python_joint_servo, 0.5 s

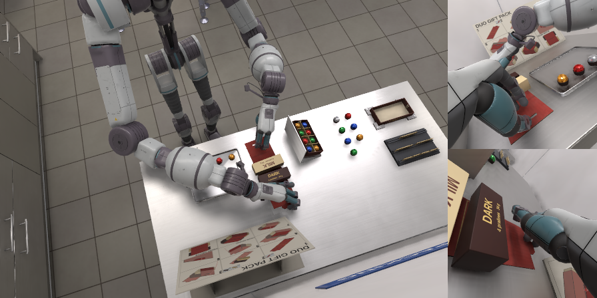R joints 53 18 -54 76 50 -41 -23, 809 73 -10, 33 10 -94, 49 83 26, 0, tips 83 118 98, 33 100 129, 6 106 138. L joints 5 23 -8 124 39 -60 -2, 546 131 28, 21 -32 -93, -86 38 -32, 19, tips 22 -39 153, 30 -78 154, 6 -78 154. Torso joints 565. Camera 1008 -185 1218, -38 13 -91, 45 89 -6
right.servo_j([0.928, 0.318, -0.941, 1.320, 0.879, -0.708, -0.393])
right.gripper.move(0.000)
right.move_thumb(0.083, 0.118, 0.098)
right.move_index(0.033, 0.100, 0.129)
right.move_middle(0.006, 0.106, 0.138)
left.servo_j([0.080, 0.410, -0.132, 2.162, 0.687, -1.040, -0.029])
left.gripper.move(0.019)
left.move_thumb(0.022, -0.039, 0.153)
left.move_index(0.030, -0.078, 0.154)
left.move_middle(0.006, -0.078, 0.154)
torso.move(0.565)

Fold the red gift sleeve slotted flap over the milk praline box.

right.servo_j([0.912, 0.328, -0.967, 1.400, 0.667, -0.696, -0.323])
right.move_index(0.033, 0.101, 0.130)
right.move_middle(0.008, 0.103, 0.137)
left.servo_j([0.075, 0.407, -0.134, 2.148, 0.691, -1.020, -0.042])
left.gripper.move(0.034)
left.move_thumb(0.019, -0.024, 0.155)
left.move_index(0.030, -0.079, 0.155)
left.move_middle(0.006, -0.079, 0.154)
torso.move(0.563)
